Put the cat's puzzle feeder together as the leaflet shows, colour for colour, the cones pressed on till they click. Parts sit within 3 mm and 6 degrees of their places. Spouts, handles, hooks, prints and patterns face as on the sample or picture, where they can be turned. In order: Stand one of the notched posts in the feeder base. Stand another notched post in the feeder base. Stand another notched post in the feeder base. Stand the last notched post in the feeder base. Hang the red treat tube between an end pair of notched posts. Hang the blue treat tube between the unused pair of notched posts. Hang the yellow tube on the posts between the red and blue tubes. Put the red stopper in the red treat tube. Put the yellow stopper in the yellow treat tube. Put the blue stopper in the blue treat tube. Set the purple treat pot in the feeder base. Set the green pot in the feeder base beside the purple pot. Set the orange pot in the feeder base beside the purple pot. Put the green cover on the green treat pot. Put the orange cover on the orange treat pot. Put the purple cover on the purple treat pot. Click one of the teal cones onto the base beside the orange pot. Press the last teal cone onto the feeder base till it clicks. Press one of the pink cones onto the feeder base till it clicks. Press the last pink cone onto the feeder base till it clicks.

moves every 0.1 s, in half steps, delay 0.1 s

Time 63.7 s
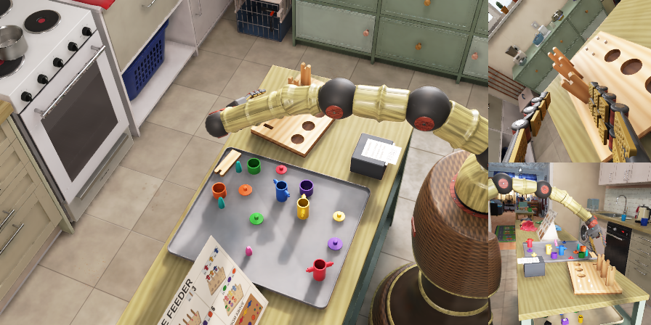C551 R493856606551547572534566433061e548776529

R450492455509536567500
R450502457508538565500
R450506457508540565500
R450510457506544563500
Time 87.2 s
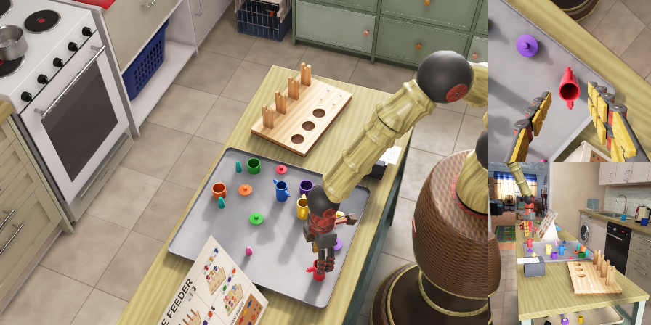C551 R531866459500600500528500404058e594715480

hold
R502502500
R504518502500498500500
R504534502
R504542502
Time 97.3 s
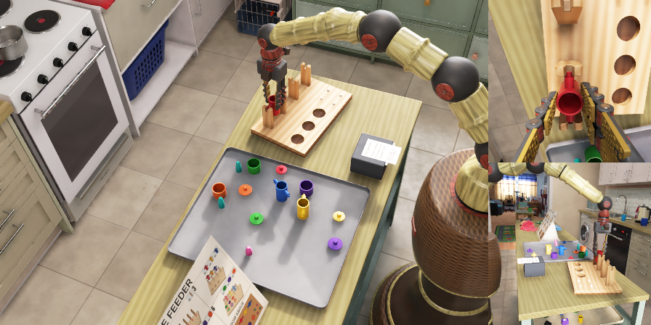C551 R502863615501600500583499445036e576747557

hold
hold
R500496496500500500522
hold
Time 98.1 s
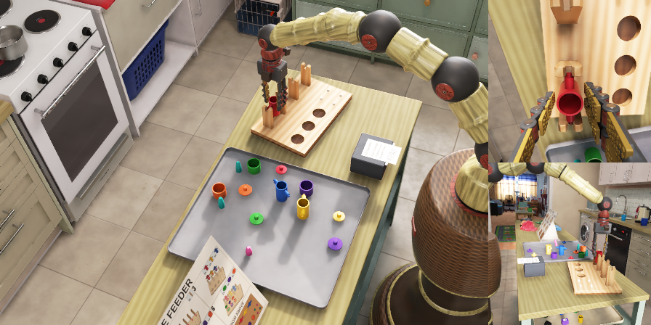C551 R502863616501600500583499445055e576747557

hold
hold
hold
hold
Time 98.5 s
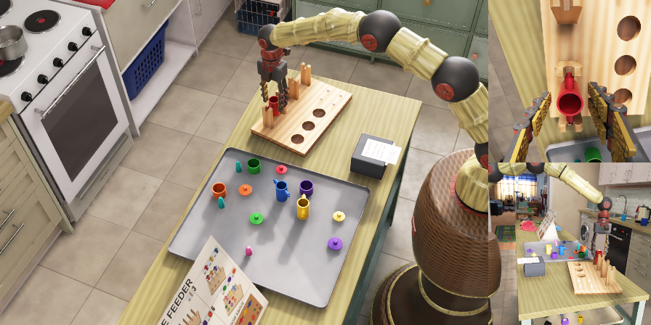C551 R502863616501600500583499445058e576747557

hold
hold
R502492496
R502474496500504500500
R503450494500510500500
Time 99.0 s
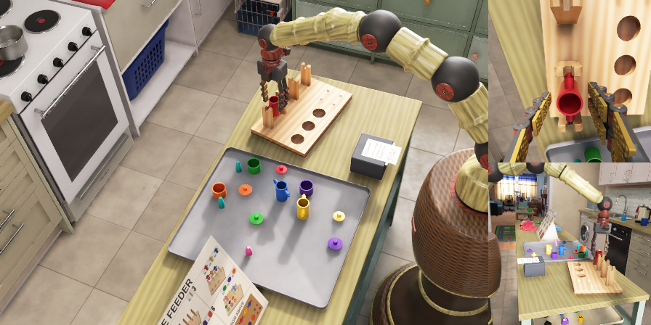C551 R502862615501600499583499444058e576746557

R502428478500528500500
R502422456500548500500
R503440428500560500500
R505468408500560500500
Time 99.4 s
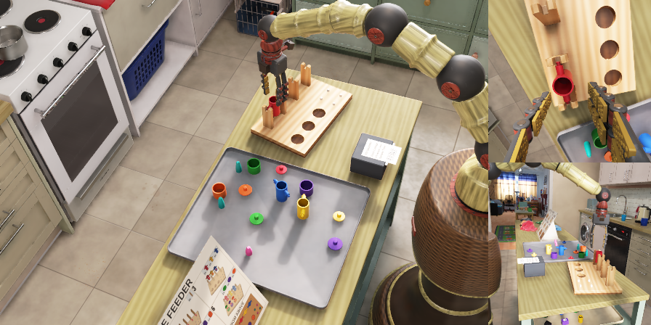C551 R502849608500600500563500423058e579736551

R506494398500560500500
R504502400500560500500
R506510400498560500500
R506512402498558500500
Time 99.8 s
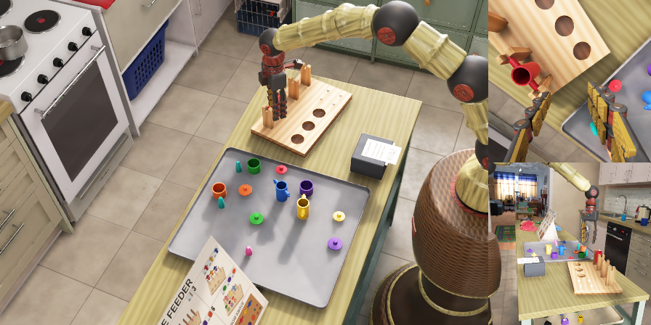C551 R503849587500600500526500403058e582728540

R506514402498558500500
R504514402498558500500
R504516402498558500500
R506518404500558500500
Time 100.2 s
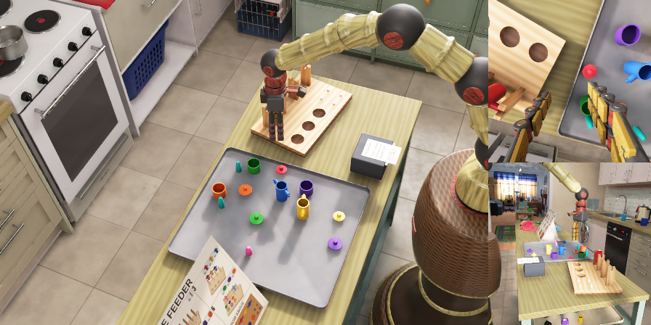C551 R504853568500600500485500401058e582724531

R505520406500558500500
R505518406498556500500
R507522408498556500500
R505522410498556500500
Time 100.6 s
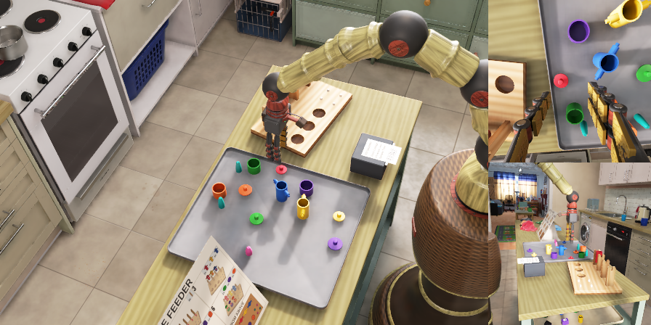C551 R505858549500600500448500415058e582722522

R507526412498554500500
R504524422500550500500
R504522442500538500500
R502518462498528500500
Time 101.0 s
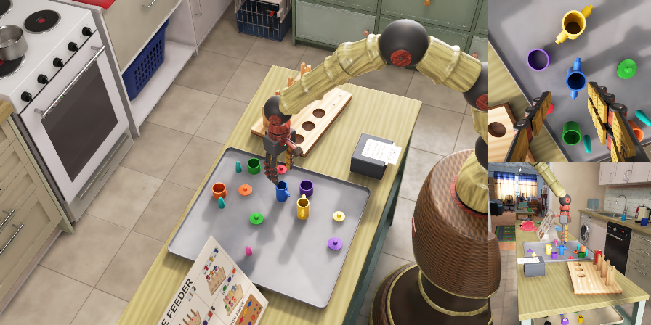C551 R506864533500600501422501438058e580723515

R504512482
hold
R502496500500500502500
hold
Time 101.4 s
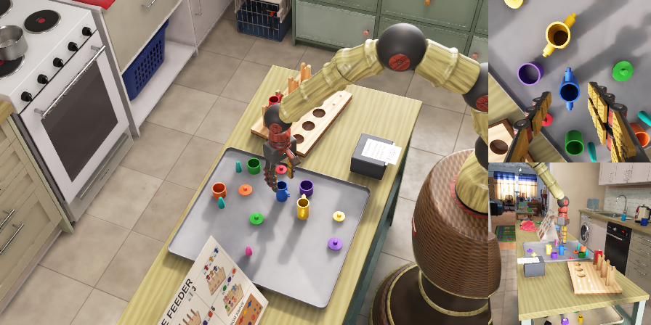C551 R506865531500600500418500443058e580723514

hold
hold
hold
R502498502
R504498504
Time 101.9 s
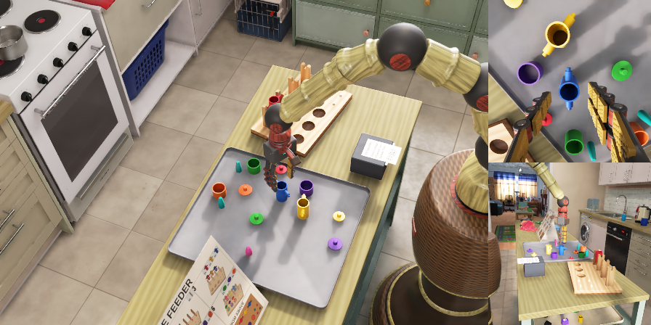C551 R506865531500600500418500443058e580723514

hold
hold
hold
R502512498500502500500
R502530498500504500500
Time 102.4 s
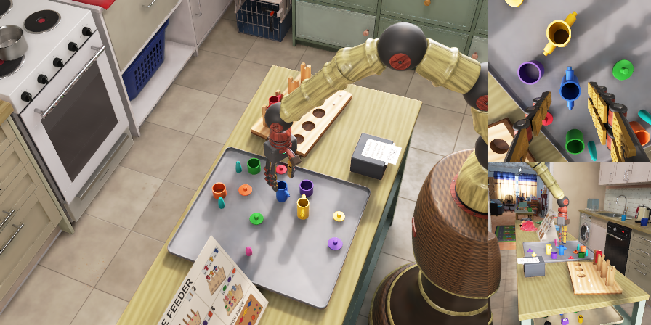C551 R506866532500600500418500443058e579724515

R504542498
R502540500500502500500
R502532500
R502524500
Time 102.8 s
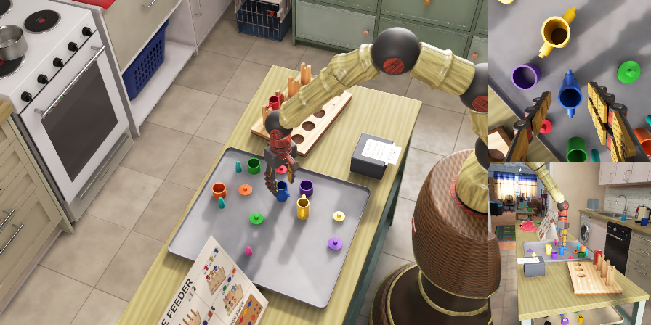C551 R506874531500600500417500444058e575729515

R502512500
hold
hold
hold
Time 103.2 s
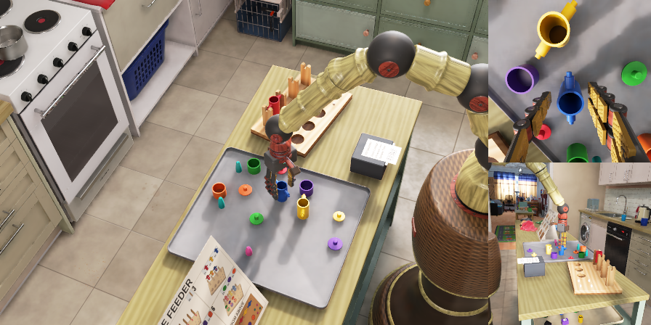C551 R506877531500600500417500444058e575730516

R502496500500500500474
hold
hold
hold
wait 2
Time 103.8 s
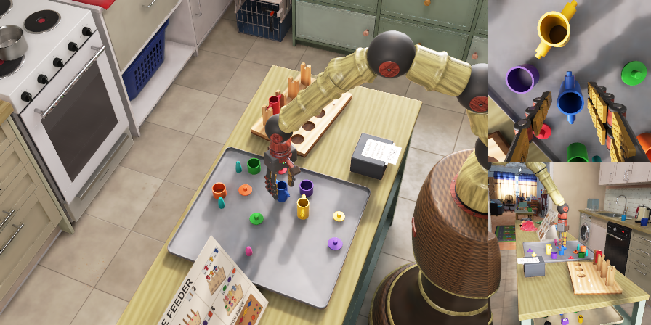C551 R506877531500600500417500444051e575730516

hold
hold
hold
hold
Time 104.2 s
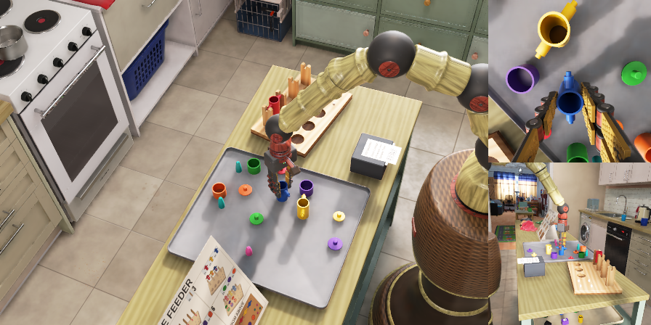C551 R506877531500600500417500444036e575730516

R502496498500500500494
hold
hold
hold
hold
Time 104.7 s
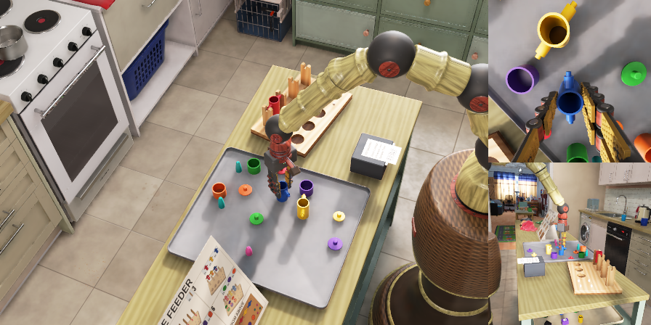C551 R506877531500600500417500444036e575730516

hold
R505480515500504502500
R507460531500508504500
R511442555500516504500
R517436574500524502500
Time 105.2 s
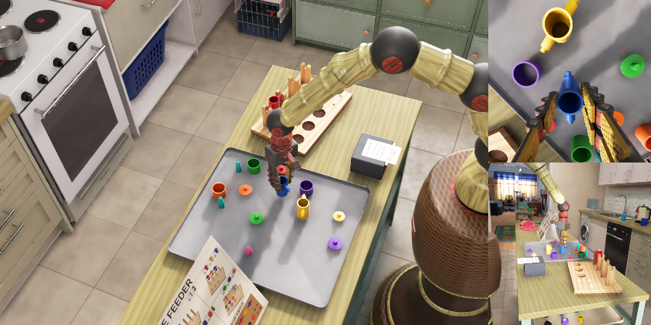C551 R507870537498600500414498449036e579726518

R517436588500528502500
R517438592500530500500
R517440594500530500500
R519442594500530502500
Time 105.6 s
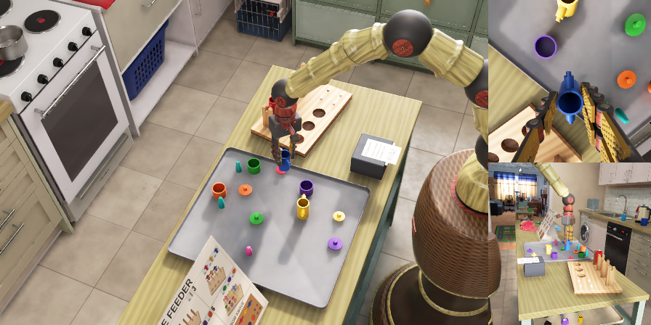C551 R510858555497600499405497468036e585721525

R518444596500530502500
R518444596500532502500
R518448598500530502500
R518450598500530502500
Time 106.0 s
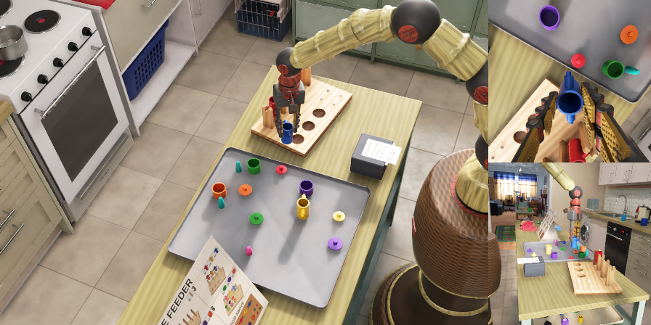C551 R513848576495600499401495489036e591718533

R520454599500528502500
R520456601500528502500
R520460603500528502500
R522462603500528502500
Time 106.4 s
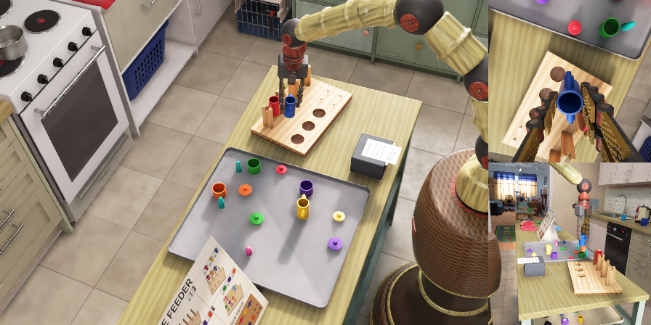C551 R517839597494600499401494510036e594719542

R522466603500528504500
R522470605500528504500
R522478605500526502500
R521486607500526502500
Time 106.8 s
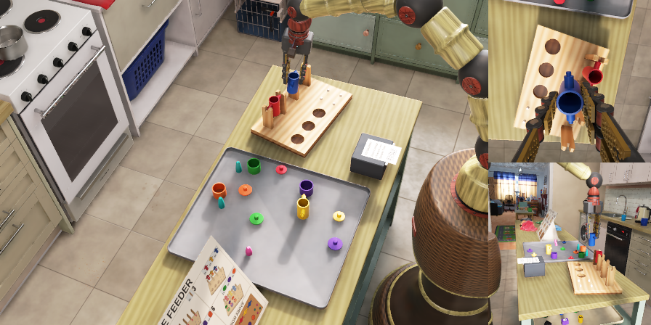C551 R520834619492600499405492529036e595723552

R519498606500526502500
R520510604500526502500
R520532597498522502500
R520552584496520500500
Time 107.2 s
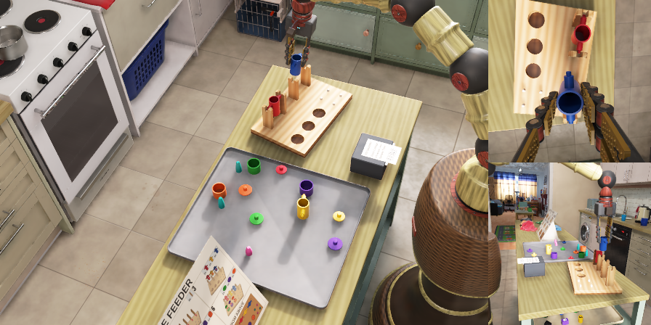C551 R524836640491600499411492545036e594734565

R516572562492518497500
R510580539490514495500
R506570517490510495500
R504548504494506497500
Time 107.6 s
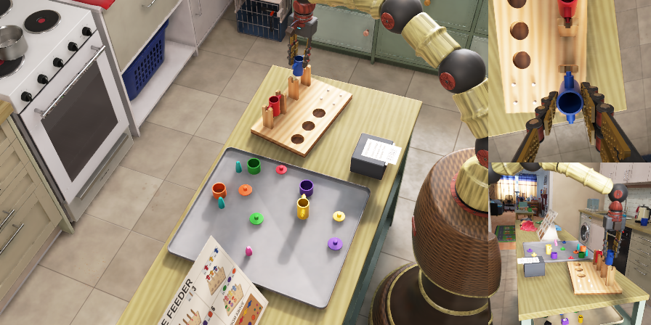C551 R525852651494599492416499555036e591750576

R502522496498504498500
hold
hold
hold
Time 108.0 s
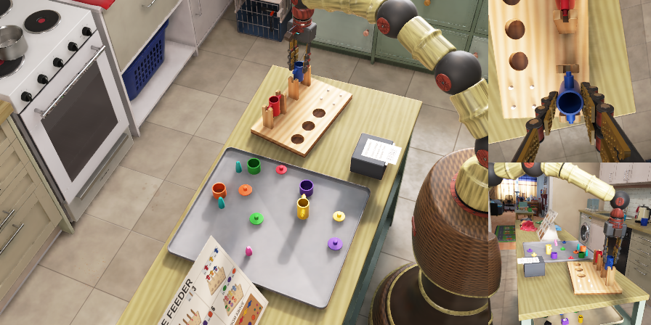C551 R526855650494599491417500556036e590752577

hold
hold
hold
R503494494
hold
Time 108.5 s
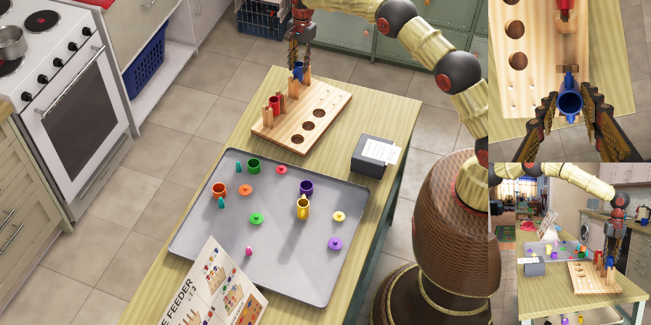C551 R526855651495599491417500556036e590752577

hold
R502496498
hold
R502502496500500502500
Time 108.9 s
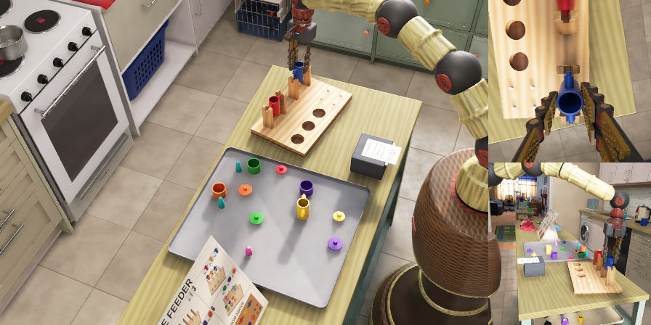C551 R525855650495599491417500556036e590752577

R503510494
R505516494
R502516496
R502510498
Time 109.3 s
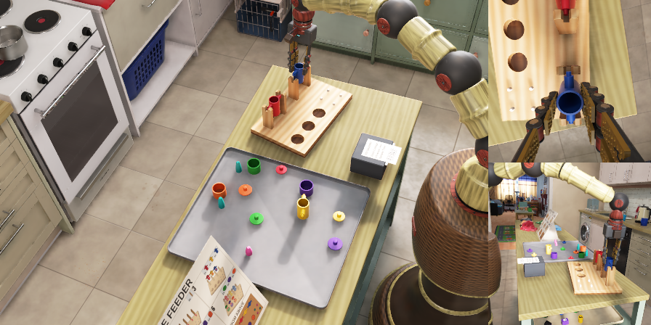C551 R526858650494599491417500556036e590753578

R504504500502500500500
R506498501504500500500
R504498498508500497500
R502498496511500493500
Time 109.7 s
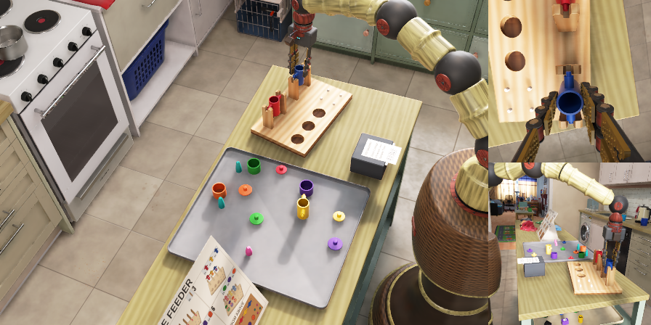C551 R526860651494600493417499556036e590753577

R500500496511500491500
R500500496509500495500
hold
hold
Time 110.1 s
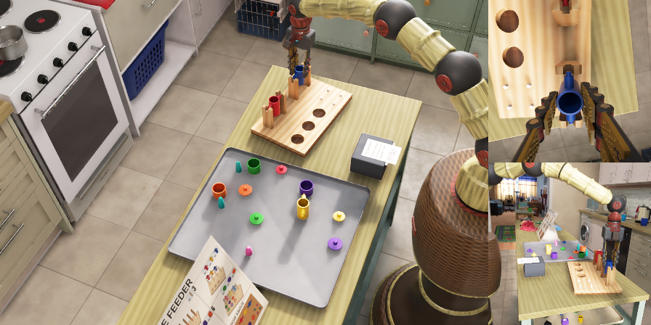C551 R526861650498600499417499556036e589752575

R504494498
hold
hold
R500500496500500498500
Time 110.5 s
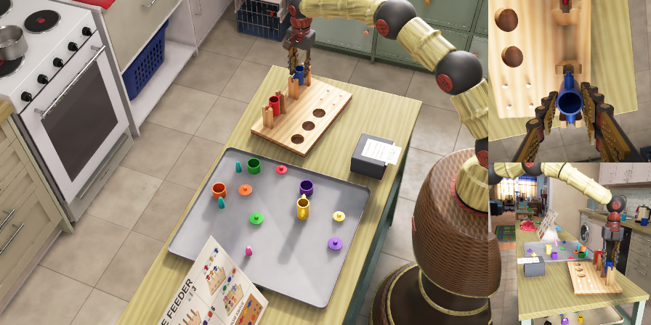C551 R526861650498600499417499556036e589752575

R501506494502500496500
R501510494
R502508496
hold
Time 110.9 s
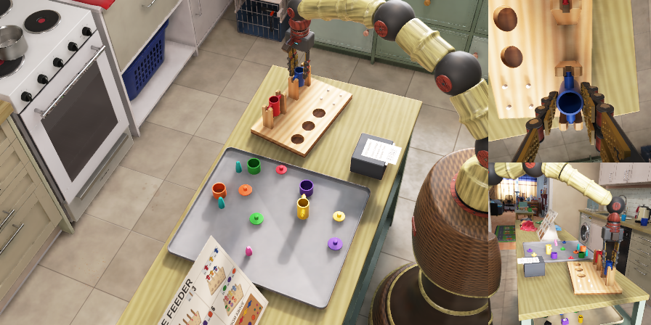C551 R526863650500600500417500556036e588753575

R504498498
hold
hold
R502496496500500500522
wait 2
R502496498
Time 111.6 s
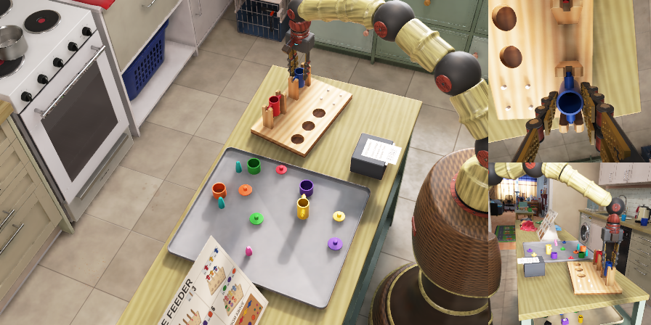C551 R526863650500600500417500556036e588753575

hold
hold
hold
hold
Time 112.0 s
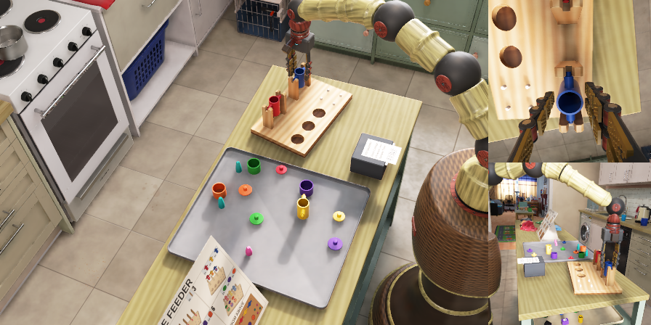C551 R526863650500600500417500556057e588753575

hold
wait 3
R502492496
R502472496
R501450492500498500500
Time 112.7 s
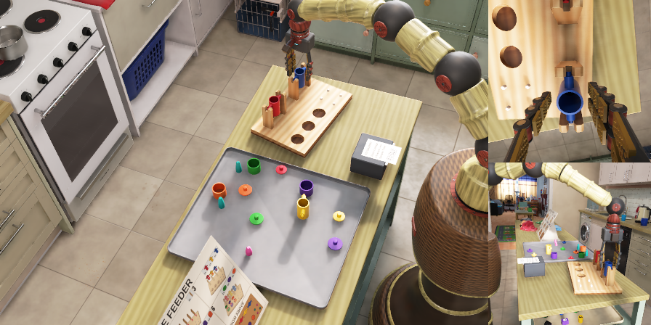C551 R526862650500600500417500556058e588752575

R499430470
R500426442500496500500
R499442413
R498464397500496500500
